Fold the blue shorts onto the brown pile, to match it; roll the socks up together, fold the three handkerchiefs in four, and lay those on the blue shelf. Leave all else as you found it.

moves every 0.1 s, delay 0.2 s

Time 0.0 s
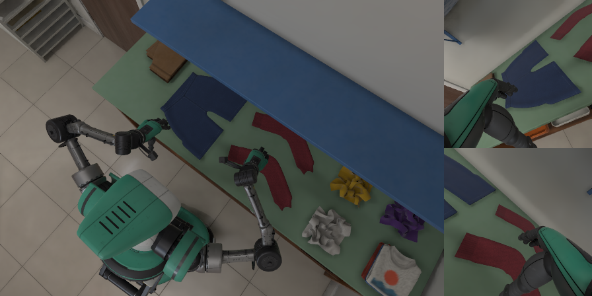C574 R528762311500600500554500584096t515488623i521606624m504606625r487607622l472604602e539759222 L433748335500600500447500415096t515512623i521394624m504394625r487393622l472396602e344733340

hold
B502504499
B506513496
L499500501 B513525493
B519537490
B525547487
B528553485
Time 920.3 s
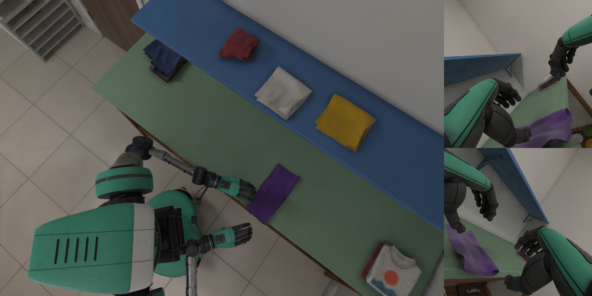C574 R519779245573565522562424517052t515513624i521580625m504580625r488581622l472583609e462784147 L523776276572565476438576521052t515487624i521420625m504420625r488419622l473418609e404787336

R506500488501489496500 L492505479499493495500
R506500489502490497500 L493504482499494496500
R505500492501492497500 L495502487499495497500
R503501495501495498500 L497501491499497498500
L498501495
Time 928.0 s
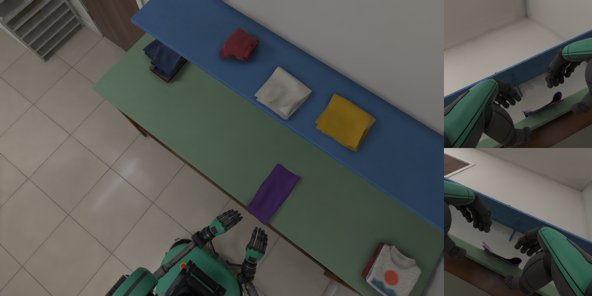C574 R537804241530514594505401513052t515513624i521580625m504580625r488581622l472583609e551786123 L515804256584514553488599493052t515487624i521420625m504420625r488419622l473418609e407800182

R504499505500500499500
R504499505
R503499505
R503499505
R504499504
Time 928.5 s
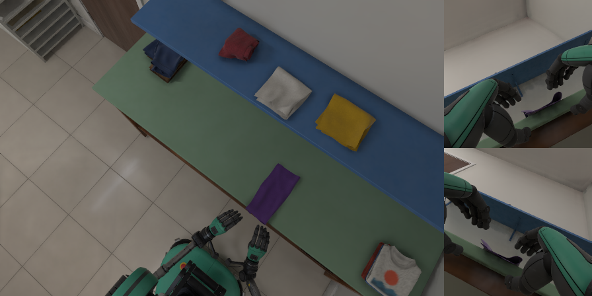C574 R539804244530514594504401513052t515513624i521580625m504580625r488581622l472583609e552786124 L515804256584514553488599493052t515487624i521420625m504420625r488419622l473418609e407800182

R504499504
R504499504
R504499505
R504499505
R504499505
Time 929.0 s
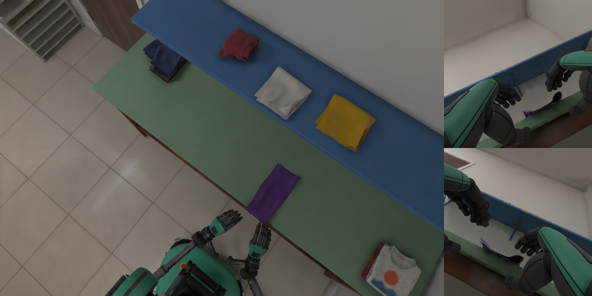C574 R541804246530514594504401513052t515513624i521580625m504580625r488581622l472583609e552786126 L515804256584514553488599493052t515487624i521420625m504420625r488419622l473418609e407800182

R504499504
R503499504
R503499504
R503499504
R503499504
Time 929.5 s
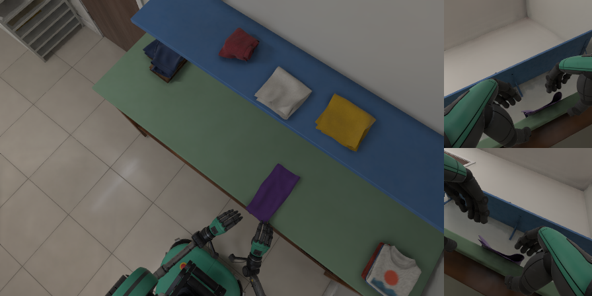C574 R543803248530514594504401513052t515513624i521580625m504580625r488581622l472583609e552786127 L515804256584514553488599493052t515487624i521420625m504420625r488419622l473418609e407800182

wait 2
R500500500
hold
Rt500502500i500498500m500498500r500498500l500497500
R500498500t500506500i500495500m500495500r500495500l500494500
R499496500m500495500l500494500
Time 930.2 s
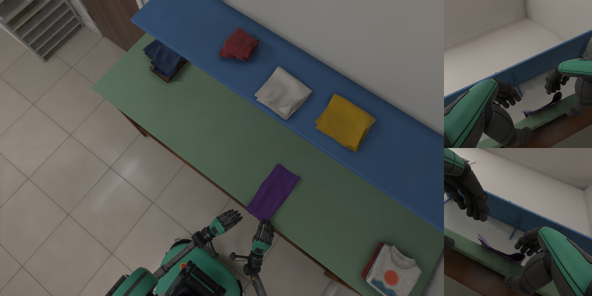C574 R544803250530514594504401513052t515513624i521580625m504580625r488581622l472583609e552786128 L515804256584514553488599493052t515487624i521420625m504420625r488419622l473418609e407800182

R499495501t500505500i500495500m500495500r500495500l500494500
R499496501t500504500i500495500m500495500r500494500l500494500
R499496500t500503500i500495500m500495500r500494500l500494500
R500496500t500504500i500495500m500495500r500494500l500495500
R500495500t500504500i500495500m500495500r500494500l500495500
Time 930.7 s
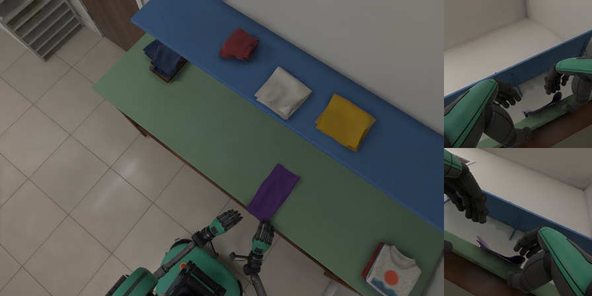C574 R544802250530514594504401513039t515520624i521573625m504573625r488574622l472574609e552786128 L515804256584514553488599493052t515487624i521420625m504420625r488419622l473418609e407800182

R500494500t500504500i500495500m500495500r500494500l500495500
R500495500t500504500i500495500m500495500r500494500l500495500
R500496500t500504500i500495500m500495500r500494500l500495500
R500497500500501500500t500504500i500495500m500495500r500494500l500495500
R501498501t500505500i500495500m500495500r500494500l500495500
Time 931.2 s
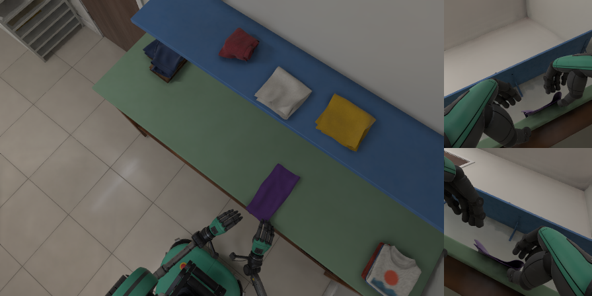C574 R544799250530514594504401513025t515525624i521565625m504565625r488564622l472566609e553785128 L515804256584514553488599493052t515487624i521420625m504420625r488419622l473418609e407800182

R501499502t500505500i500495500m500495500r500494499l500495500
R502499502t500505500i500495500m500495500r500494499l500495500
R502500503t500505500i500494500m500495500r500495500l501495500
R503500503t499505500i500494500m500495500r500496500l501495500
R502499503t499505500i500494500m500494500r500495500l500495500
